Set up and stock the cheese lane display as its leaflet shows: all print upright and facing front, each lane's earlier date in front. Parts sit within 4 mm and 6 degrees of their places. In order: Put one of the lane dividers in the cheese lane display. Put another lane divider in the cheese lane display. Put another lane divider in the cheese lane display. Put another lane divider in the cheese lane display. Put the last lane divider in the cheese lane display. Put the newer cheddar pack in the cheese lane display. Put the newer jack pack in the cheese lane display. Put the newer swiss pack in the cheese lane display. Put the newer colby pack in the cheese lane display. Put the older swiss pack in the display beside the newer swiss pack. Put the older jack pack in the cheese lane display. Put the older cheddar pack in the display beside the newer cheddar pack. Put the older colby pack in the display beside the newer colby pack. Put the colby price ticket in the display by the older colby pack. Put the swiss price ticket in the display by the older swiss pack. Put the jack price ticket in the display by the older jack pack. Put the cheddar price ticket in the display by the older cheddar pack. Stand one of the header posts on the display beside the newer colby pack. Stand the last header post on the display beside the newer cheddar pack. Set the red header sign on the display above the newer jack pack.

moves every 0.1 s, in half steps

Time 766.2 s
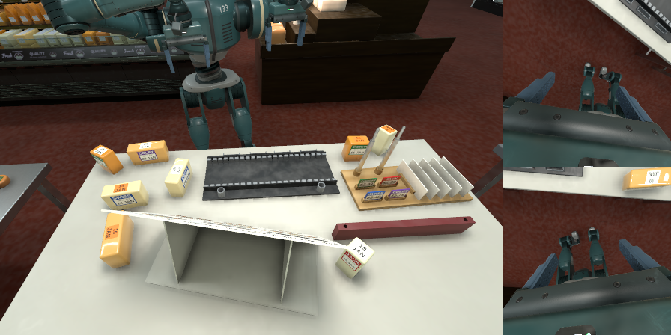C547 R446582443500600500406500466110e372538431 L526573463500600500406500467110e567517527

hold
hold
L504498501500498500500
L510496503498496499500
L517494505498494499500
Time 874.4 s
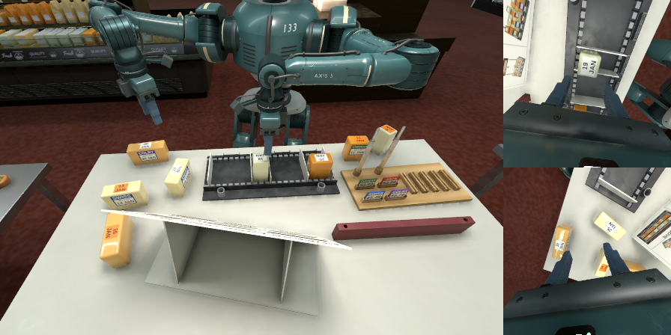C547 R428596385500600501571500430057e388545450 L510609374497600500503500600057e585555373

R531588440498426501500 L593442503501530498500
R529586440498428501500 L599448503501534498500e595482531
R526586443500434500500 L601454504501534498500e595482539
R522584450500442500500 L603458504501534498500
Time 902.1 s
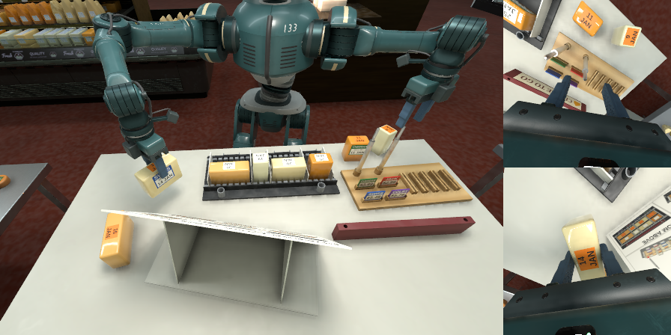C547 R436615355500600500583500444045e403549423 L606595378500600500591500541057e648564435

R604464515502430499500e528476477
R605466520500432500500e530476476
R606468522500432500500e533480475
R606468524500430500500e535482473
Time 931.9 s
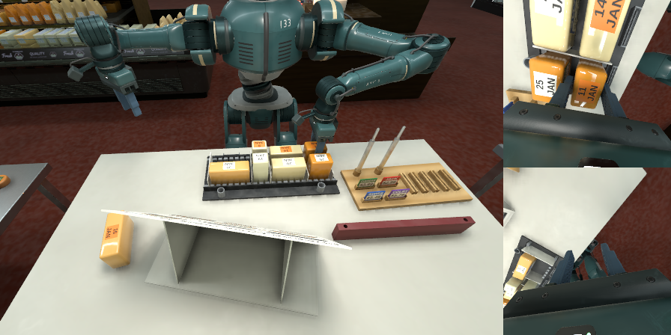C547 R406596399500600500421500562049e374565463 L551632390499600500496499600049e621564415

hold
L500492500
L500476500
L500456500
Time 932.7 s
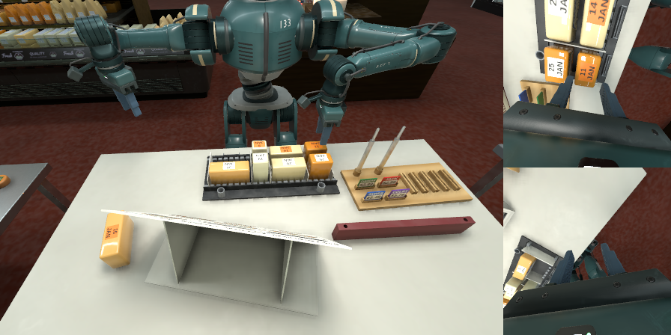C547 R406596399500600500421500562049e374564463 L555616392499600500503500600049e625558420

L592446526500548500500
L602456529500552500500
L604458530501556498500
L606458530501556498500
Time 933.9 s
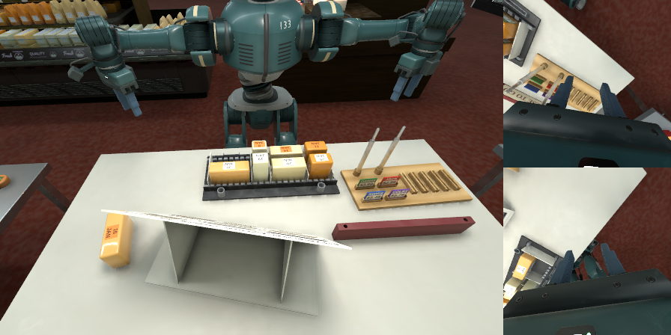C547 R406596399500600500421500562049e374566463 L615594410499600499590501543049e643564475

L510510501e500502508
Le499500502
hold
hold
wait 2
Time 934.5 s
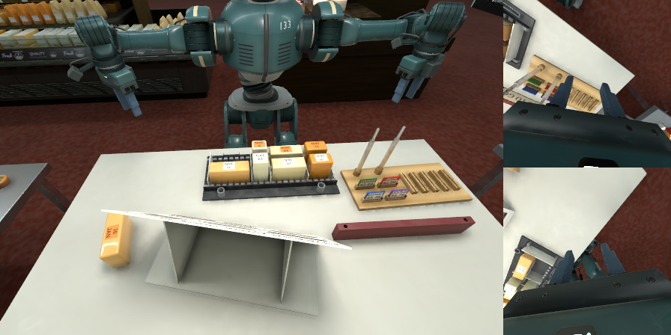C547 R406596399500600500421500562049e374565462 L616595410500600500591500541049e643564476

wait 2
B500498502
B501493510
L498500499 B502485520
B503478531
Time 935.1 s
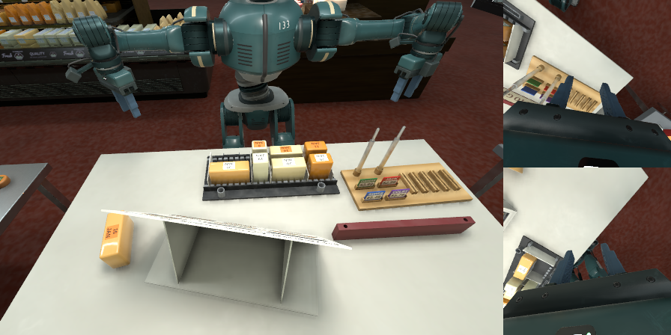C547 R406595397500600500420500560049e371565458 L616595412500600500591500542049e640564479

B503472538
B504468544
B504466546
B505467545
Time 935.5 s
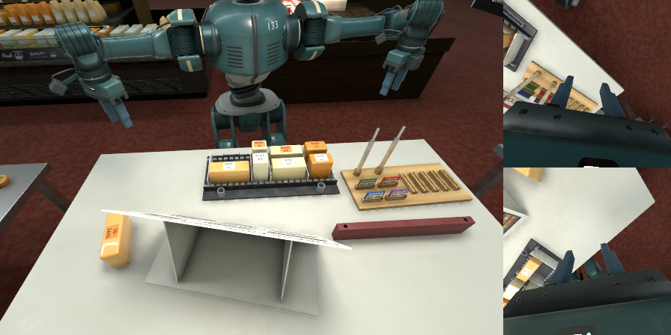C547 R404596382500600500413500549049e362565439 L610595423500600500584500554049e627564492

L501500498 B504471541
B503476535
B502482526
B501489516
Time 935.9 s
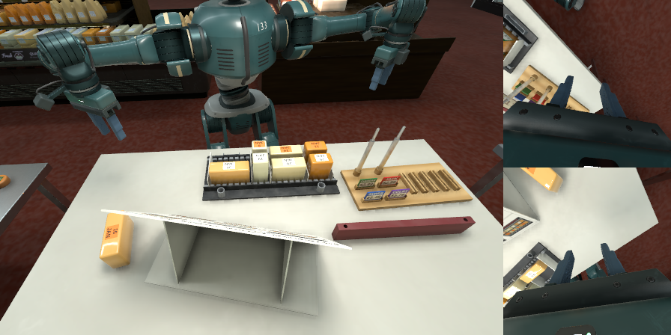C547 R404596369500600500408500540049e357565422 L605595432500600500578500562049e614564503

hold
hold
hold
hold
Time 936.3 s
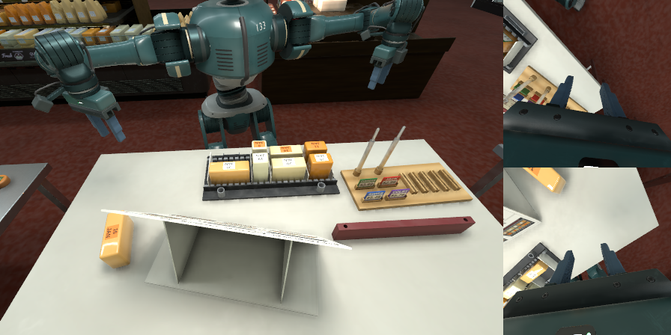C547 R405595368500600500408500539049e356565421 L605595433500600500577500563049e613564504

hold
hold
hold
R501484496500498500508
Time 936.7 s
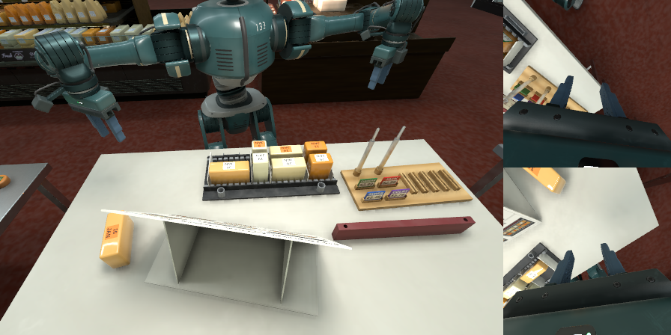C547 R404595368500600500408500539049e356565421 L604595433500600500577500563049e613564504

R500472485500494500500
R501480454500482500500
R503500421500472500500
R505528403500466500500
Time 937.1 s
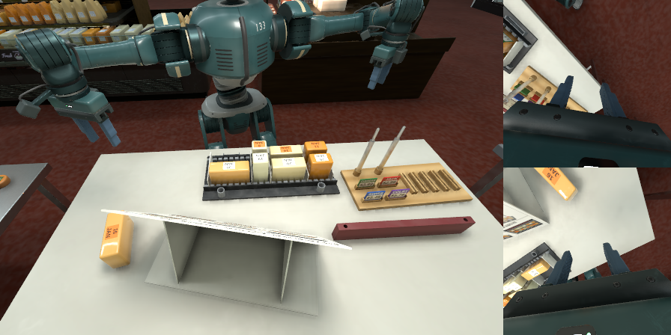C547 R405593357501600500403500525057e359563413 L604595433500600500577500563049e613564503

R505548401499464502500
R504560405498464501500
R504564405498464501500
R504564405498464501500
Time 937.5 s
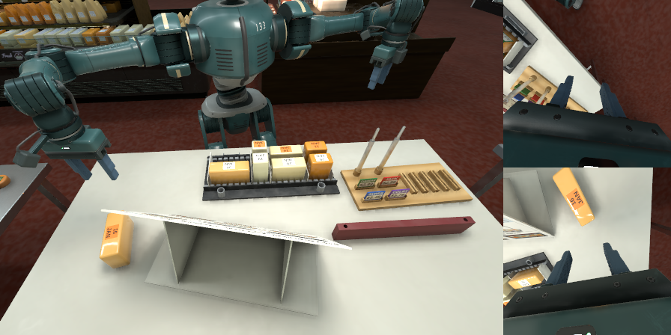C547 R407605337500600501400500499057e365561401 L604595433500600500577500563049e613564503

R504564405498464501500e543496440
R502566411498466499500
R502566419498470499500
R502558446498480501500
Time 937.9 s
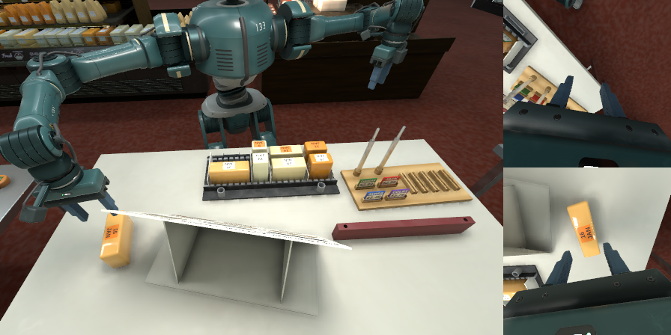C547 R408619319500600501403501476057e375562388 L604595433500600500577500563049e613565503

R501544471498490501500
R499524489
R499508498
hold
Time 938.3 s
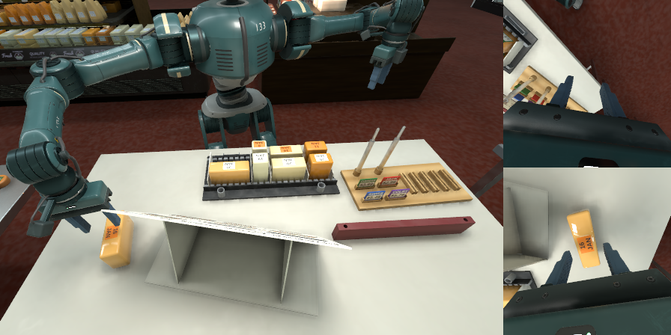C547 R408623317500600500403500474057e378563386 L604595433500600500577500563049e613565503

hold
R501510502
R503522503500498500500
R503538503
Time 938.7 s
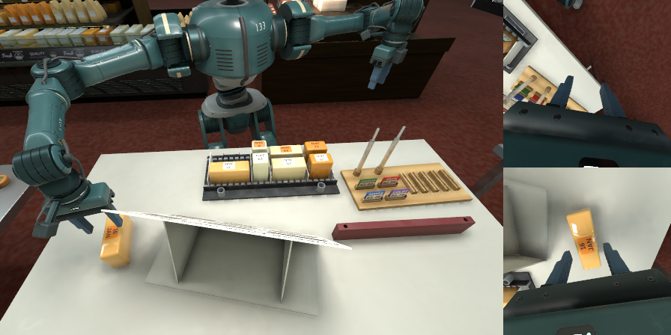C547 R408625318500600500404500474057e377564386 L604595433500600500577500563049e613565503

R504546501
R502550501
R500544500
R500534500
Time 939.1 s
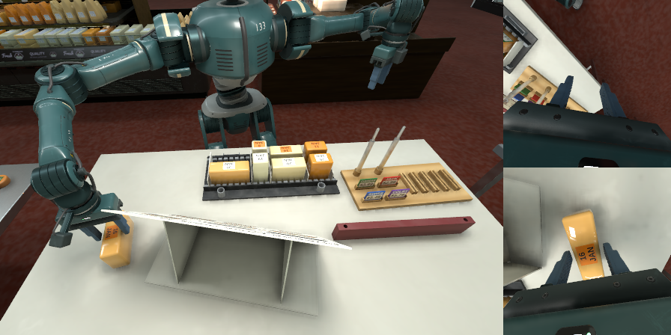C547 R408636318500600500404500473057e378567385 L604595433500600500577500563049e613565503

R500526500
R500514500
hold
hold
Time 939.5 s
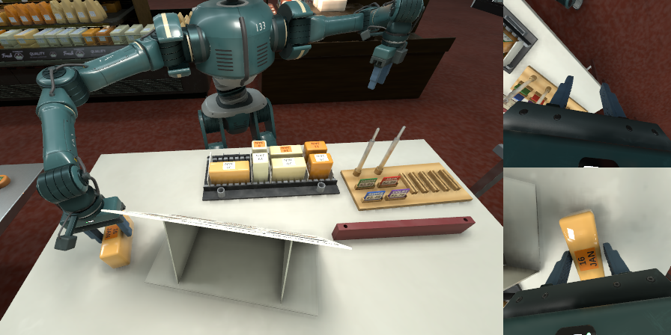C547 R408638318500600500404500473057e378568385 L604595433500600500577500563049e613565503

R500500500500500500496
hold
R500500500500500500496
hold
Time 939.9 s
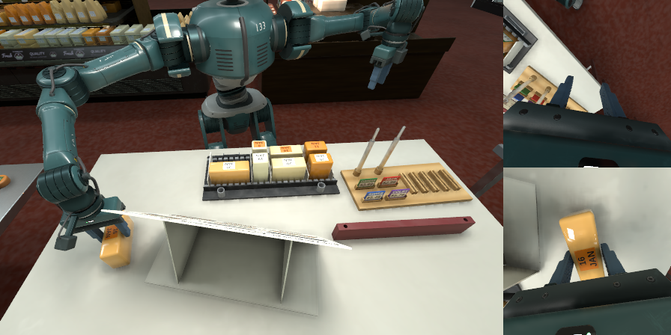C547 R408639318500600500404500473049e378568385 L604595433500600500577500563049e613565503

R500500500500500500496
hold
R500500500500500500496
hold
R500496500
R500482500
R503462505500504500500
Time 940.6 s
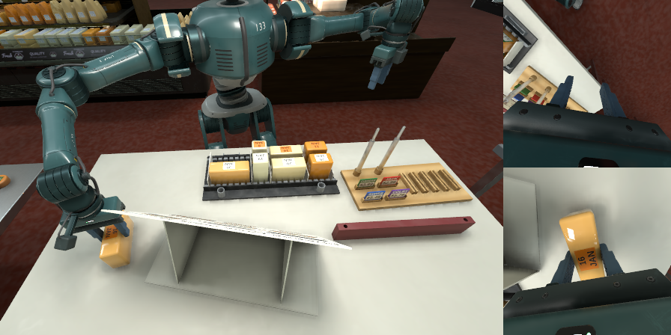C547 R408638318500600500404500473045e378568385 L604595433500600500577500563049e613565503

R515438526500514500500
R528422551500528500500
R539424572500540500500
R545434585500546500500
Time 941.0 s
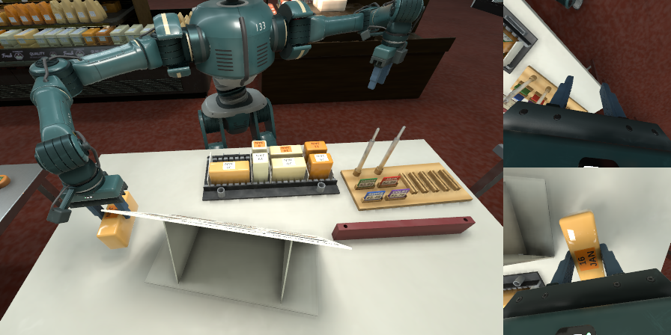C547 R412626325500600500401500487045e373564391 L604595433500600500577500563049e613565503

R552442589501550498500
R557446588501554498500
R563448588500556500500e488484517
R568452586502556501500
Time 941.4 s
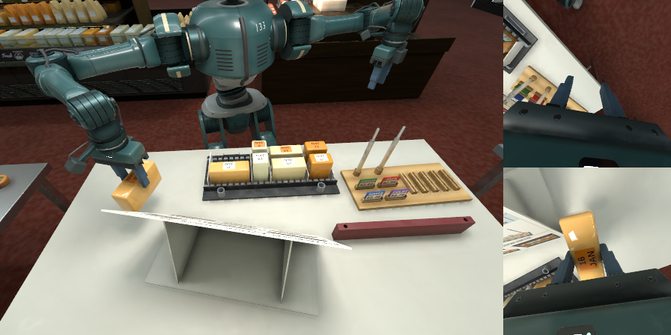C547 R424613345500600499404500528045e368562396 L604595433500600500577500563049e613565503

R573456583502556499500
R577460582501558498500
R580464579500560500500
R586468574500560500500
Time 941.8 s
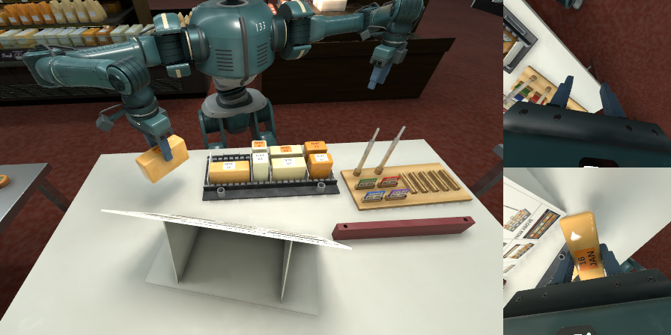C547 R439605363500600499424500565045e371559393 L604595433500600500577500563049e613564503

R592472570500558500500e549468450
R597476567500558500500e564464442
R600482562501560498500e579466439
R603488559501560498500e590464440
